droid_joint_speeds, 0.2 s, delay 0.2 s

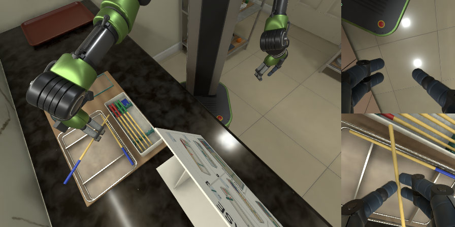R joints 19 27 60 -33 -88 -87, 575 -440 291, 3 12 -99, 36 93 12, 2, tips 0 -9 145, 12 9 147, -12 10 147. L joints -12 -29 85 -34 -82 -46, 174 264 109, 0 1 -100, -34 94 1, 40, tips 0 29 146, 12 -28 147, -12 -28 147. Torso joints 807. Base. Camera 780 -157 773, -50 -7 -86, -3 100 -6

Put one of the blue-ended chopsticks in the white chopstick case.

[-0.02, -0.46, 0.77, 0.76, -0.55, 1.67, 1.00, 0.000, 0.000, 0.000, 0.000, 0.000, 0.000, 0.000, 0.000, 0.000, 0.00, 0.00, 0.00, 0.00, 0.00, 0.00, 0.68, 0.000, 0.000, 0.000, 0.000, 0.000, 0.000, 0.000, 0.000, 0.000, 0.000, 0.000, 0.000, 0.00]
